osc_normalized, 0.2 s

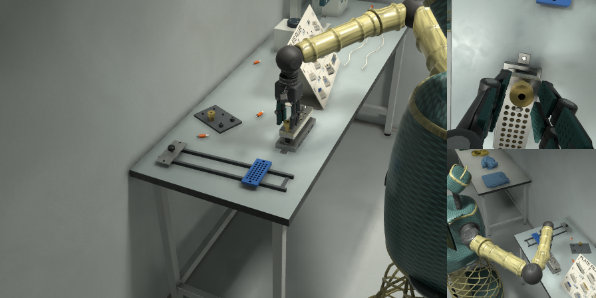R 615 -325 119, 0 0 -100, 99 -11 0, 38. Base. Camera 13 1145 1140, 41 -70 -58, -88 -47 -5

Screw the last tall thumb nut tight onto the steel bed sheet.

[0.004, 0.001, 0.064, 0.001, 0.000, 0.006, 0.32, 0.000, 0.000, 0.000]
